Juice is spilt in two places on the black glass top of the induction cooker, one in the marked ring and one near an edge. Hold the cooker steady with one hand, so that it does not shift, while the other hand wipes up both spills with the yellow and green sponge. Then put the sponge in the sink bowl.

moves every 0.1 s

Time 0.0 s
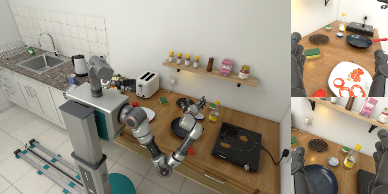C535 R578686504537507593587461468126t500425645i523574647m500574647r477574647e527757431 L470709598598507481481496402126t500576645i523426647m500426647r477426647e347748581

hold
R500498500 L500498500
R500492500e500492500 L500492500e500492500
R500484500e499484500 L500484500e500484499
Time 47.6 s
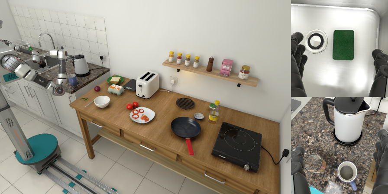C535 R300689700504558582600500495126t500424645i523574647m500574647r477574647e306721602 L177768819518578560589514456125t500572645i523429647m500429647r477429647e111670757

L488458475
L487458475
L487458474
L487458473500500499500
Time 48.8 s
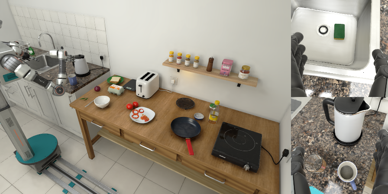C535 R300689700504557582600500495126t500424645i523574647m500574647r477574647e306721601 L161725786531571564590500456125t500572645i523429647m500429647r477429647e072649727

hold
hold
hold
hold
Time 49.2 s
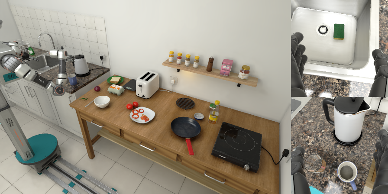C535 R300689700504558582600500495126t500424645i523574647m500574647r477574647e306721601 L161725786531571563590500456125t500572645i523429647m500429647r477429647e071648725

hold
hold
hold
hold
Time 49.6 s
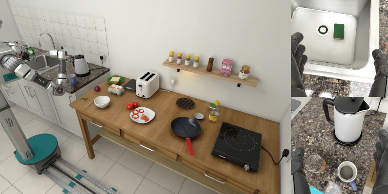C535 R300689700504558582600500495126t500424645i523574647m500574647r477574647e306721601 L161725786531571563590500456125t500572645i523429647m500429647r477429647e071648725

hold
hold
hold
hold
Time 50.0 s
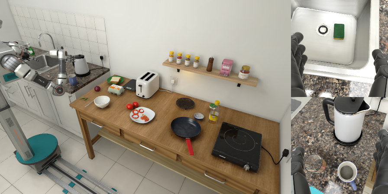C535 R300689700504558582600500495126t500424645i523574647m500574647r477574647e306721601 L161725786531571563590500456125t500572645i523429647m500429647r477429647e071648725

hold
hold
hold
hold
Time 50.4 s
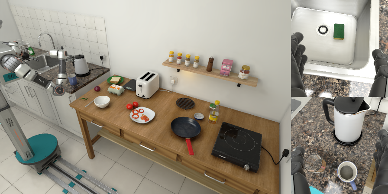C535 R300689700504558582600500495126t500424645i523574647m500574647r477574647e306721601 L161725786531571563590500456125t500572645i523429647m500429647r477429647e071648725

done
